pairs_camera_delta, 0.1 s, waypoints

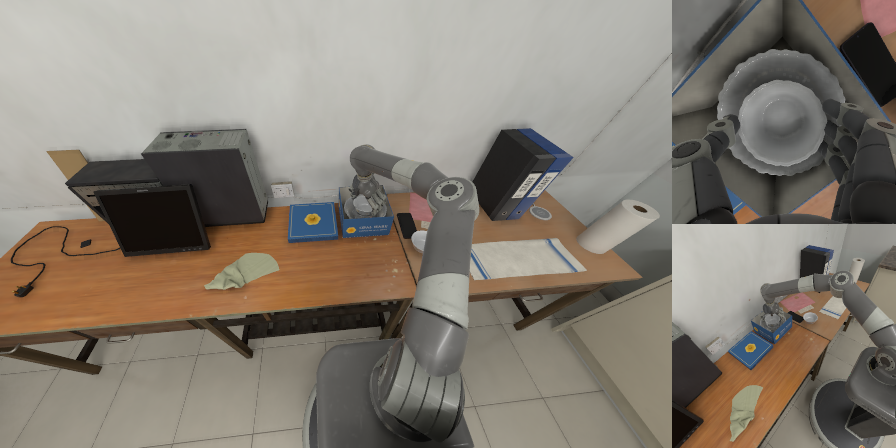R 143 -101 1067, 15 53 84, 76 48 -43, 111, tips 0 -72 175, 30 59 178, 0 63 177, -30 56 178. Base. Head -5 48. Camera 1602, 0 -67 -74

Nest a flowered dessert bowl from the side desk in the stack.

position x=+0 y=+11 z=+12 rotation rx=+0.1 ry=-0.2 rz=+0.3 grip=-16 thumb thumb_x=+0 thumb_y=+7 thumb_z=+1 index index_x=+0 index_y=-2 index_z=+0 middle middle_x=+0 middle_y=-8 middle_z=+0 ring ring_x=+0 ring_y=+0 ring_z=+0 | base forward=+0 left=+0 turn_left=+0.0 | head pan=+0.5 tilt=-0.1
